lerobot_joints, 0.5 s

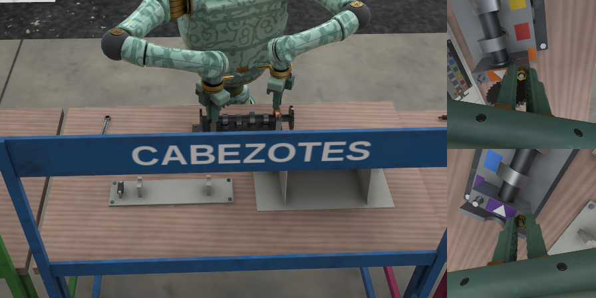R joints 104 51 -100 116 -119 102 -79, 427 -221 143, -2 0 -100, 93 37 -2, 12. L joints 100 12 -95 96 -120 104 99, 438 -1 146, 0 0 -100, -74 67 0, 12. Torso joints 332. Base. Camera 1720 -679 1359, -66 25 -70, 35 94 1
{"right_j1.pos": 103.8, "right_j2.pos": 51.1, "right_j3.pos": -100.0, "right_j4.pos": 116.3, "right_j5.pos": -119.0, "right_j6.pos": 101.7, "right_j7.pos": -78.5, "right_grip.pos": 11, "left_j1.pos": 100.1, "left_j2.pos": 12.5, "left_j3.pos": -94.7, "left_j4.pos": 96.1, "left_j5.pos": -120.0, "left_j6.pos": 103.5, "left_j7.pos": 99.1, "left_grip.pos": 11, "t1.pos": 332.0, "forward.pos": 0.0, "left.pos": 0.0, "turn_left.pos": 0.0}

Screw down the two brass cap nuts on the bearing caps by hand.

{"right_j1.pos": 96.6, "right_j2.pos": 51.3, "right_j3.pos": -91.3, "right_j4.pos": 116.1, "right_j5.pos": -124.8, "right_j6.pos": 107.9, "right_j7.pos": -13.5, "right_grip.pos": 8, "left_j1.pos": 105.4, "left_j2.pos": 11.4, "left_j3.pos": -101.0, "left_j4.pos": 95.4, "left_j5.pos": -111.2, "left_j6.pos": 95.8, "left_j7.pos": 34.0, "left_grip.pos": 8, "t1.pos": 332.0, "forward.pos": 0.1, "left.pos": 0.0, "turn_left.pos": 0.0}
